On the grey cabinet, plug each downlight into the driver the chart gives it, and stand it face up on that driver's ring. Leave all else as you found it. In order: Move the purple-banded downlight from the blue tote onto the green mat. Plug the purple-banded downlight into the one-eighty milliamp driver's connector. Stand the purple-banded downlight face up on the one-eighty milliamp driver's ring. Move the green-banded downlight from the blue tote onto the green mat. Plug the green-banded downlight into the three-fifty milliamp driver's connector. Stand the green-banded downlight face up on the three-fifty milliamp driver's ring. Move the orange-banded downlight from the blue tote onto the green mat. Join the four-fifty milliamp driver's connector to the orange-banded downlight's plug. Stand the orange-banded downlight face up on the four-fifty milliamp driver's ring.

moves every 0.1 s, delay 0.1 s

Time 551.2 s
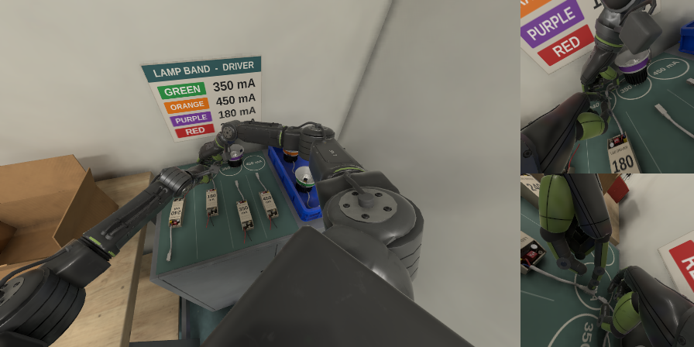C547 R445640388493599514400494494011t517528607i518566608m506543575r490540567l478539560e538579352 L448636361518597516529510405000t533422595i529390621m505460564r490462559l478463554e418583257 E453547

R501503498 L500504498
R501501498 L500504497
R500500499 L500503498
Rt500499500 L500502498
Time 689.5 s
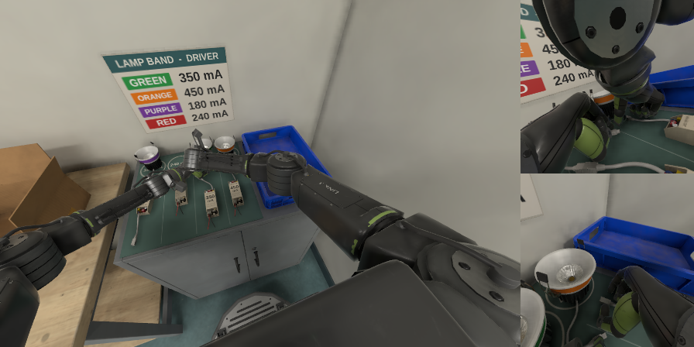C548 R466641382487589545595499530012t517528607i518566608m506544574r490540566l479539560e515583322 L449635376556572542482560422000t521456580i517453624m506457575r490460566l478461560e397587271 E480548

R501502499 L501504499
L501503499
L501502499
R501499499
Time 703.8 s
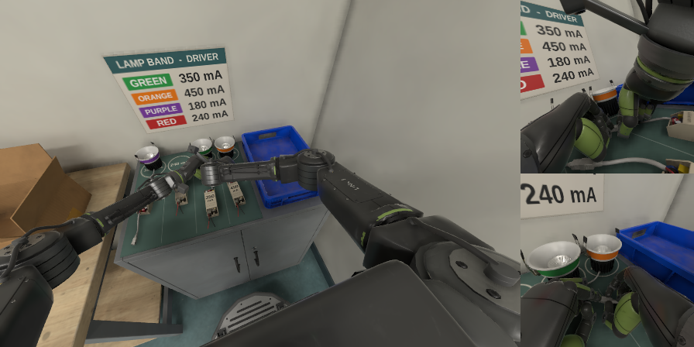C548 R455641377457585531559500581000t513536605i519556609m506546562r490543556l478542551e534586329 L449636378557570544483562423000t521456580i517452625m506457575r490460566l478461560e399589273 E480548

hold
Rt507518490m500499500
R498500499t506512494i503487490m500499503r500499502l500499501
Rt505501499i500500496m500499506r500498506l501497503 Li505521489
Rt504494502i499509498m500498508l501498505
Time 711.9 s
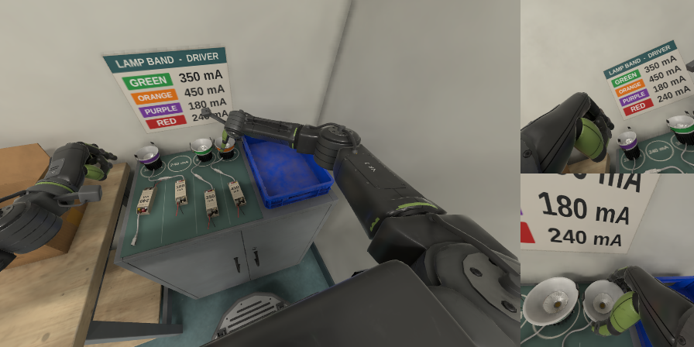C548 R461622399458591506515500599074t515504625i521595626m504591625r488590622l472592608e545572334 L400583336500566575532571438000t521456580i518453624m506457575r490460566l478461560e370574217 E480548

Rt501516500i500488501m500494500r500499500l500499500
Rt501514499i500487500r500498500l500498501
R501499499
hold
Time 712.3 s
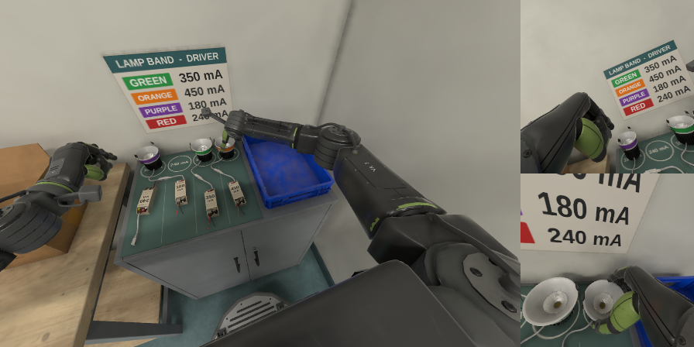C548 R461623400458591506515500599071t515505624i521594625m504589625r488588622l472590609e545572334 L399583336500566575532571437000t521456580i518453624m506457575r490460566l478461560e370574217 E480548

Rt501515500
hold
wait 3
R501497499
hold
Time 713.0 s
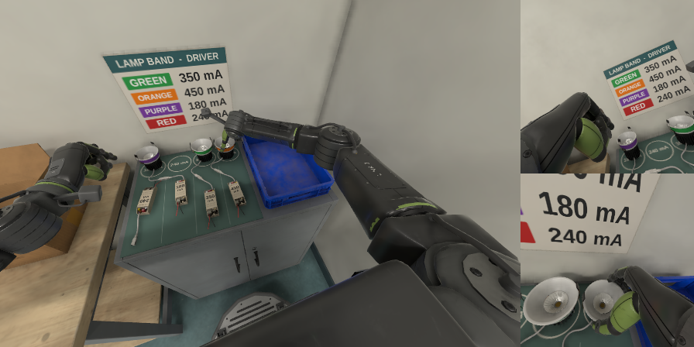C548 R461622399458591506515500599071t515505624i521594625m504589625r488588622l472590609e545572334 L400583336500566575532571437000t521456580i518453624m506457575r490460566l478461560e370574217 E480548

R501497499
hold
hold
R502495500500498500500
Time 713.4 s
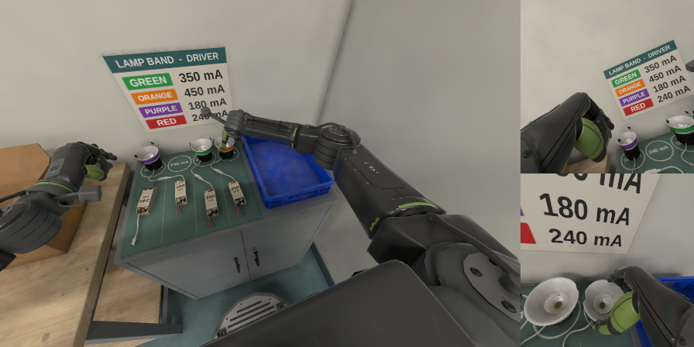C548 R460622399458591506515500599071t515505624i521594625m504589625r488588622l472590609e545572334 L400583336500566575532571437000t521456580i518453624m506457575r490460566l478461560e370574217 E480548

R502491501500496500500t503515500i499489501
R503488503500493500500
R503488504500490500500
R504491505500489500500
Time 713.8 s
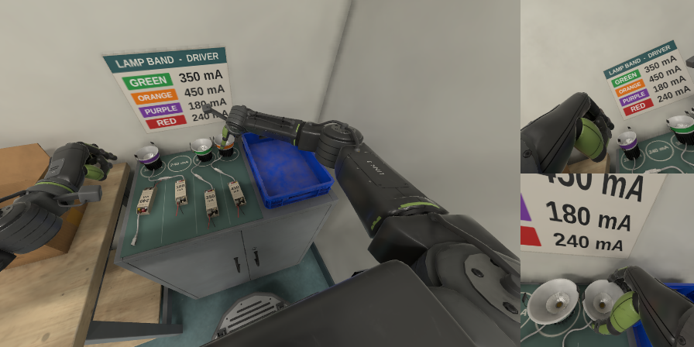C548 R461618401458591502505500600071t516505624i521594625m504589625r488588622l472590609e546570334 L400583336500566575532571437000t521456580i518453624m506457575r490460566l478461560e370574217 E480548

R504495505500488500500
R504500504500489500500
R503504502500492500500t500515500
R502505501500495501500
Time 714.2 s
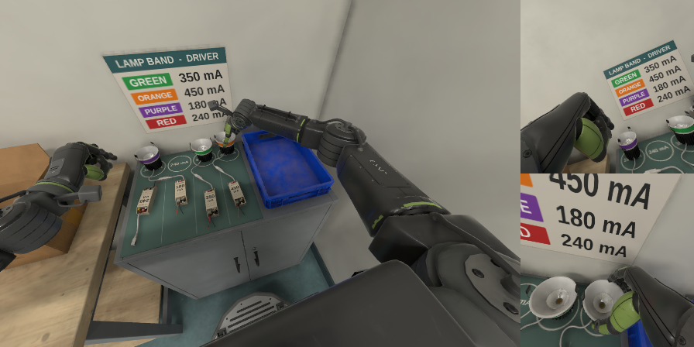C548 R462619402459591495490500599071t516505624i521594625m504589625r488588622l472590609e547571334 L400583336500566575532571437000t521456580i518453624m506457575r490460566l478461560e370574217 E480548

R502505500500497501500
R502503499
R502502499
hold
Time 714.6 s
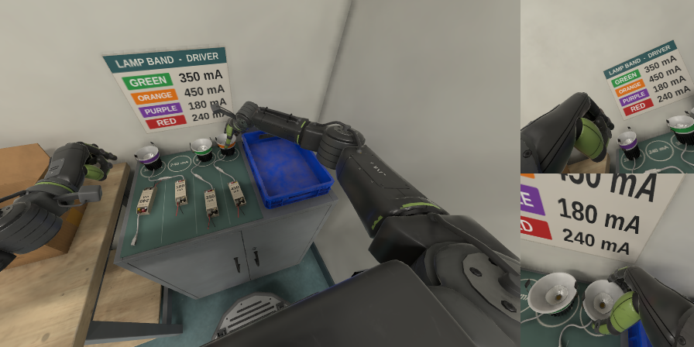C548 R462621403458591494487500599071t515505624i521594625m504589625r488588622l472590609e547572334 L400583336500566575532571437000t521456580i518453624m506457575r490460566l478461560e370574217 E480548

R501499499500499500500
hold
hold
R501500498
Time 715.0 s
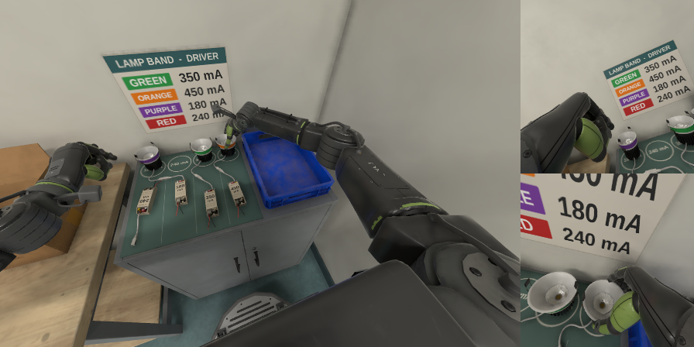C548 R462621403458591494486501599071t515505624i521594625m504589625r488588622l472590609e547572334 L399583336500566575532571437000t521456580i518453624m506457575r490460566l478461560e370574217 E480548

R501501498501501500500
R501502498
R501502499t500511500i500491501m500497499
R501501499t500504500i500497500m500499500
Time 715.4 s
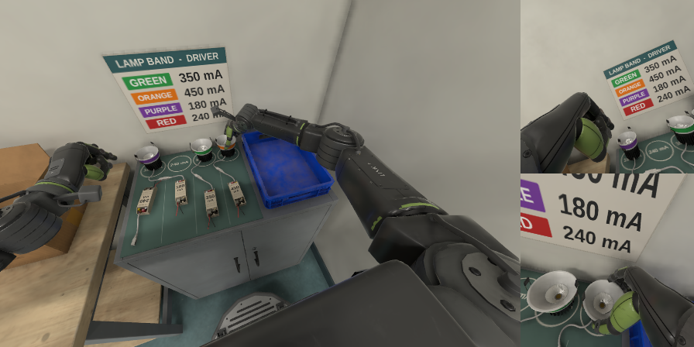C548 R461623403458591495487500599071t515505624i521594625m504589625r488588622l472590609e546573334 L399583336500566575532571437000t521456580i518453624m506457575r490460566l478461560e370574217 E480548

Rt500499500i500501500m500501500r500501500l500501500
Rt500497500i500503500m500503500r500504500l500503499
Rt500495500i500504500m500505500r500506500l500505498
Rt501488500i500508500m500513500r500511500l500508497
